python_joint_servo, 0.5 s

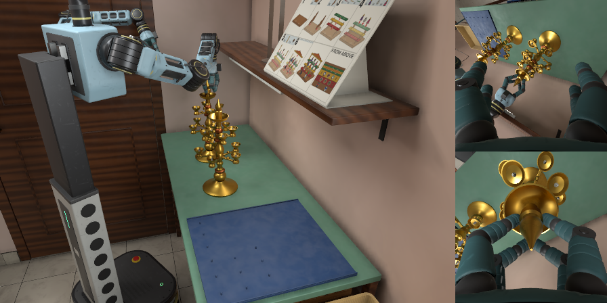R joints 63 6 -46 65 45 -110 11, 567 -71 358, 0 0 -100, 88 48 0, 23, tips 19 -20 131, 19 20 131, -19 6 126, -19 -6 126. L joints 117 67 -111 103 132 -72 -95, 460 201 486, -2 -59 -81, 56 66 -50, 112, tips 19 66 131, 19 -66 131, -19 -66 131, -19 66 131. Torso joints 915. Base. Camera -424 -1176 782, 63 63 -45, 71 -71 -1
right.servo_j([1.099, 0.100, -0.796, 1.128, 0.786, -1.912, 0.192])
right.gripper.move(0.023)
right.move_thumb(0.019, -0.020, 0.131)
right.move_index(0.019, 0.020, 0.131)
right.move_middle(-0.019, 0.006, 0.126)
right.move_ring(-0.019, -0.006, 0.126)
left.servo_j([2.034, 1.169, -1.936, 1.797, 2.303, -1.264, -1.653])
left.gripper.move(0.112)
left.move_thumb(0.019, 0.066, 0.131)
left.move_index(0.019, -0.066, 0.131)
left.move_middle(-0.019, -0.066, 0.131)
left.move_ring(-0.019, 0.066, 0.131)
torso.move(0.915)
base.move(0.000, 0.000, 0.000)

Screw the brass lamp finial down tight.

right.servo_j([1.024, 0.122, -0.766, 1.271, 0.763, -1.968, 1.455])
right.gripper.move(0.009)
right.move_thumb(0.019, -0.006, 0.126)
right.move_index(0.019, -0.001, 0.123)
right.move_middle(-0.019, 0.001, 0.124)
right.move_ring(-0.019, -0.001, 0.124)
left.servo_j([2.031, 1.169, -1.937, 1.797, 2.301, -1.261, -1.655])
torso.move(0.916)
